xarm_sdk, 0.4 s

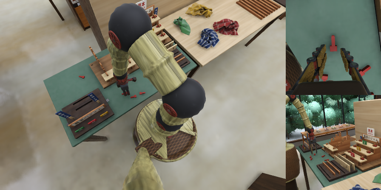R 407 57 24, 0 0 -100, 95 -30 0, 40. Base. Camera 22 161 911, 30 -21 -93, -57 -82 0
arm.set_servo_cartesian([406.9, 56.7, 23.6, -180.0, 0.0, 72.5])
arm.set_gripper_position(258)
base.move(0.0, 0.0, 0.0)

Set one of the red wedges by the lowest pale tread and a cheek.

arm.set_servo_cartesian([407.3, 56.4, 6.1, -180.1, -0.4, 72.0])
